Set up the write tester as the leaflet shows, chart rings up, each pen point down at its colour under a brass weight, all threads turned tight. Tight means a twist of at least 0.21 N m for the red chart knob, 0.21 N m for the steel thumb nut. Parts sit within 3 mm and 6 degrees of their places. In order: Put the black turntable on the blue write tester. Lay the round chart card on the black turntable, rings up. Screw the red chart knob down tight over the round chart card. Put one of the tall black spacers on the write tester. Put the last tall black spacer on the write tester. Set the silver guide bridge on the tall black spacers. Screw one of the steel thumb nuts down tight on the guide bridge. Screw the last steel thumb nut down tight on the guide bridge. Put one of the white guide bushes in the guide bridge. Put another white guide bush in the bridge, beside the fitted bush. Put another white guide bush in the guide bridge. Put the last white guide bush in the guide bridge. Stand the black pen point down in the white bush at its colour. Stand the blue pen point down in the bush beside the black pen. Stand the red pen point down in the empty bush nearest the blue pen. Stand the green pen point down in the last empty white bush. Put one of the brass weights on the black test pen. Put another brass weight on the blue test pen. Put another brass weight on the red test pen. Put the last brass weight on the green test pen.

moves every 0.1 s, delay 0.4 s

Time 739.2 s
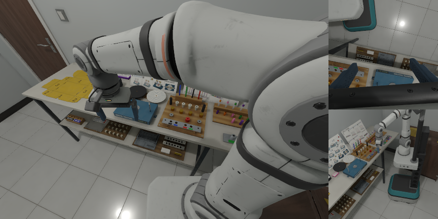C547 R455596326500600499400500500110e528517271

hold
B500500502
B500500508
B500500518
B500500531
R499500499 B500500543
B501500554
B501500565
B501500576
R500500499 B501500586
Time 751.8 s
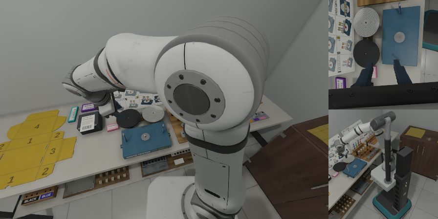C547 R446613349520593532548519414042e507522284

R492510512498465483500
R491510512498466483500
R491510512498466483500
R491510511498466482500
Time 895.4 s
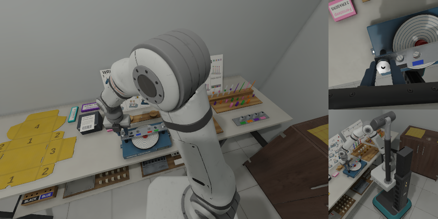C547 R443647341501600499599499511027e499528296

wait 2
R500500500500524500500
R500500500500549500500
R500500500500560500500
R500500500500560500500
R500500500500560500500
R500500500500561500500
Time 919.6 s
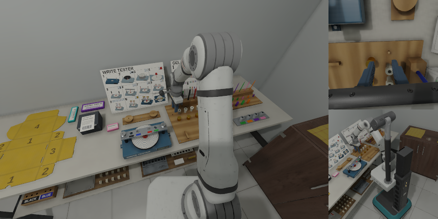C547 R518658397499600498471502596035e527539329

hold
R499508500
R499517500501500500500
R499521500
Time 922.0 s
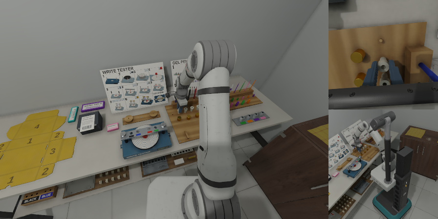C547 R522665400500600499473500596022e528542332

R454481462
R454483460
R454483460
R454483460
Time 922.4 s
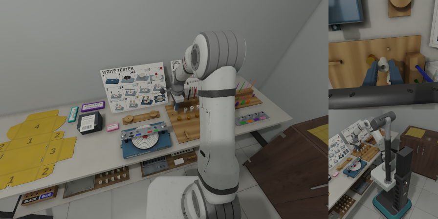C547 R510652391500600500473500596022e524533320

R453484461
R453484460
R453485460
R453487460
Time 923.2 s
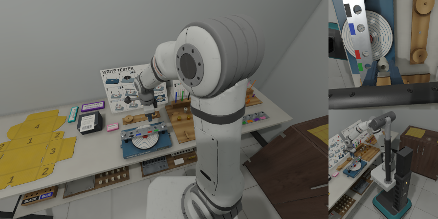C547 R471639358501600500473500596022e514524296

R489498491
hold
hold
hold
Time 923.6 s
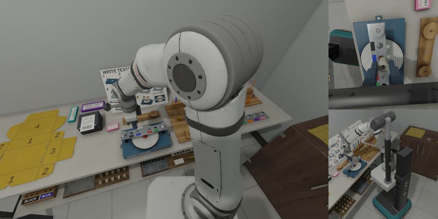C547 R457636345501600500473501596022e510523291

R500500500
hold
hold
hold
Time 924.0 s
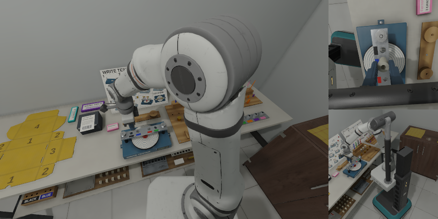C547 R456636345500600499473501596022e510523291

hold
R500501500
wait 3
R493503498
R486507497
R488513497
R495517499
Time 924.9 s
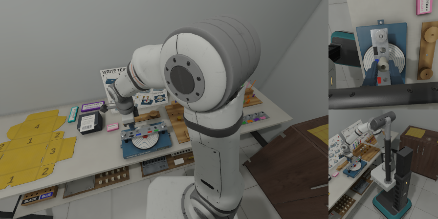C547 R456636345500600499473501596022e510523291

R499517500
R500514500
R500514499
R500514498
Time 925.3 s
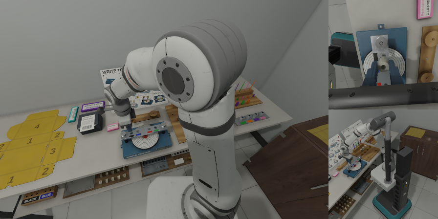C547 R452640344501600499473501596022e506525293

R500510499
hold
hold
R499500500499500500513
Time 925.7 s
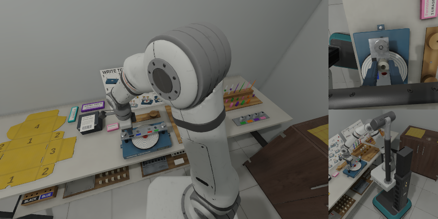C547 R452647344500600499473501596022e503526296

hold
R500500500500500500500
hold
hold
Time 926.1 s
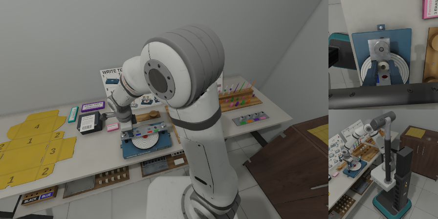C547 R452648343501600500473501596022e502527296

hold
R502490502
R508481506
R524482517
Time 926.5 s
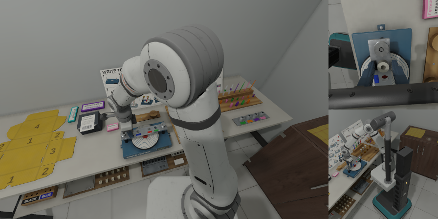C547 R452648343501600499473501596035e502527297

R541492529
R551500537
R554504540
R554507540
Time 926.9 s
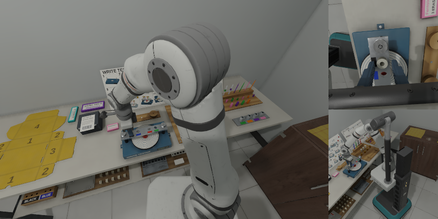C547 R454644345500600499473501596035e507525295

R554510540
R554512540
R554514540
R553516539
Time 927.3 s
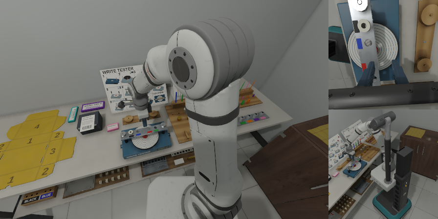C547 R475643361500600499473501596035e514525301

R553516539
R553516539
R553517540
R552517539
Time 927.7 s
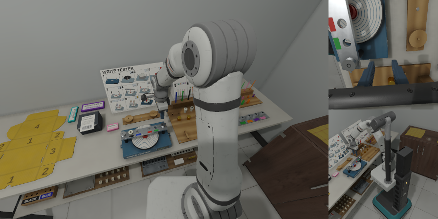C547 R497649377500600499473501596035e520529312

R549515536
R538512528
R526508519
R513504510
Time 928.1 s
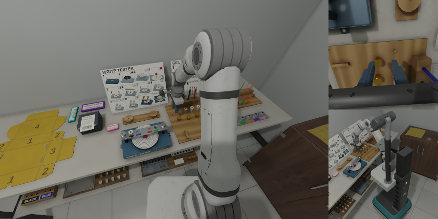C547 R519656393499600499473501596035e529536325

hold
hold
hold
hold
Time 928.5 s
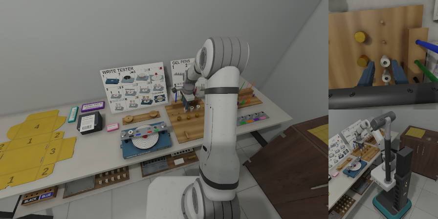C547 R534660404499600499473501596035e534541332

R500509500
R499518500
R499522500
R500519500
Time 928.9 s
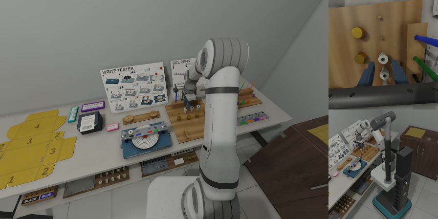C547 R534660404500600499473501596035e534541332

R500511499
R500504500
R500500500
R500500500500500500483
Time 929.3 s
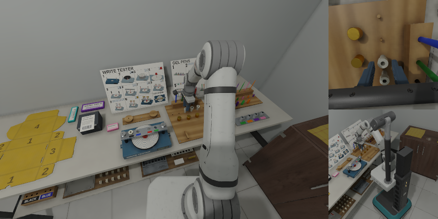C547 R534667404500600499473501596035e534545336

hold
hold
hold
hold
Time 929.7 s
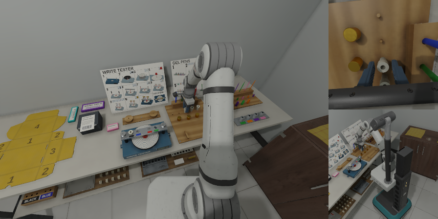C547 R534669404500600499473501596035e534545337

hold
hold
R500499500500500500494
hold
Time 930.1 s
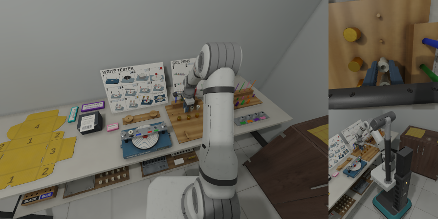C547 R534669404500600499473501596022e534545337

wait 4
R500490499
R498479497
R490468491
R480465483
R467470473
R458477465
R453482461
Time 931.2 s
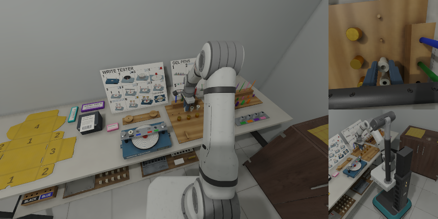C547 R533663403500600499473501596022e533541332

R451483460
R451483460
R451483460
R452484460
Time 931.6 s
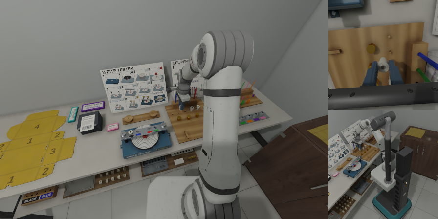C547 R519652392500600500473501596022e526532318

R452485460
R451486460
R450487460
R452488461
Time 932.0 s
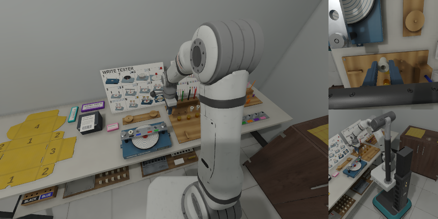C547 R498644375501600500473501596022e520525305

R455490463
R464493471
R475496481
R488498491
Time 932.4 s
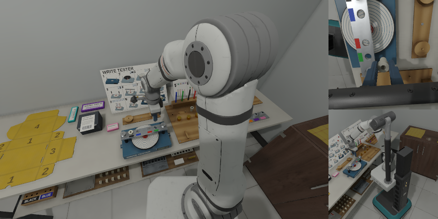C547 R478639358501600500473501596022e516522294

hold
hold
hold
hold
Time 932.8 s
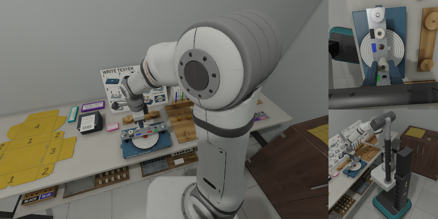C547 R465636347501600499473501596022e514522290

R499500500
hold
R500500500
hold
hold
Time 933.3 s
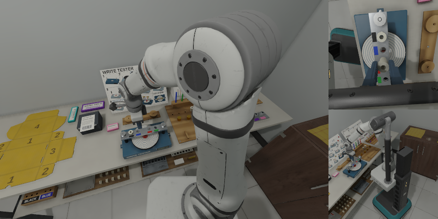C547 R465636347500600499473501596022e514522290

R493503498
R487508497
R488514497
R494518499
R499517500
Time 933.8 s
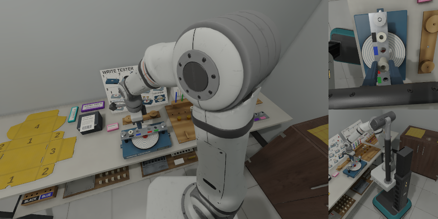C547 R464636347500600499473501596022e513522291

R500514500
R500514499
R500514499
R500510499
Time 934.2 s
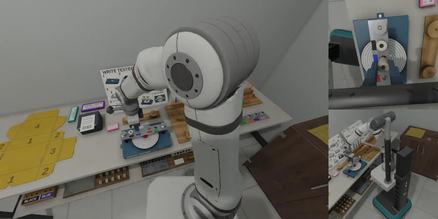C547 R460642346501600499473501596022e509524294

hold
hold
hold
R500500500500500500513
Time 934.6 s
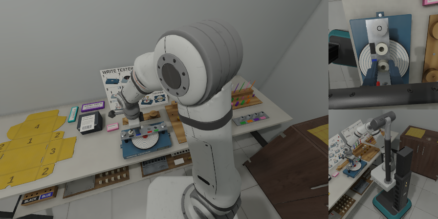C547 R461648346501600499473501596022e507525296

hold
hold
hold
hold
hold
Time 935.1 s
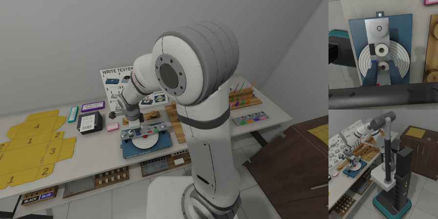C547 R461649346501600499473501596022e507525296

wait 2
R501490500
R504481503
R517478512
R532483523
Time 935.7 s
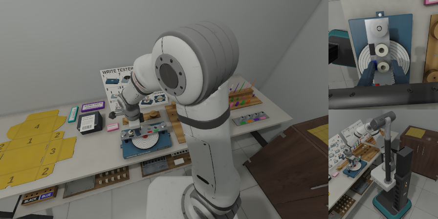C547 R461649346501600499473501596035e507525296

R544492532
R549500535
R551505536
R551507537
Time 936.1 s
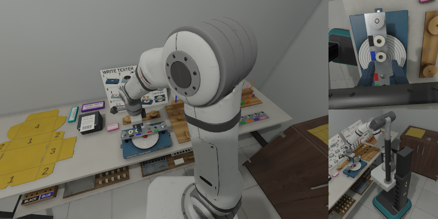C547 R467641351500600499473501596035e513523294

R551509537
R550512537
R550514537
R550516536
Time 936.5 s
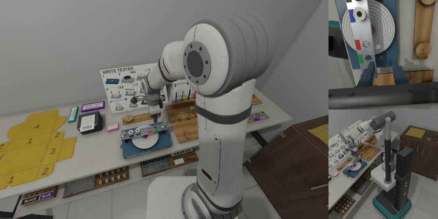C547 R488642366500600499473501596035e519524300

R550517536
R550518536
R550518536
R549517536
